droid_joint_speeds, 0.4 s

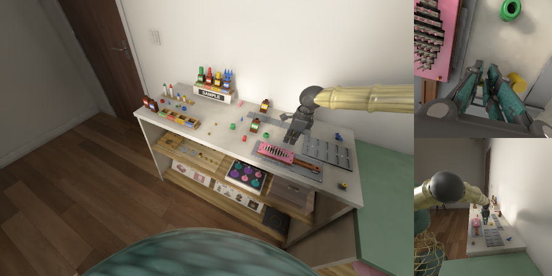R joints 123 48 44 107 -75 -65 -23, 725 -297 43, 1 -1 -100, 94 -34 1, 11. Torso joints 592. Base. Head 10 45. Camera 130 12 593, 69 12 -71, 17 -99 0

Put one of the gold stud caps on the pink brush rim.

[0.03, -0.23, 0.14, 0.13, 0.09, -0.01, 0.32, 1.00, 0.000, 0.000, 0.000, 0.000, 0.00, 0.00]
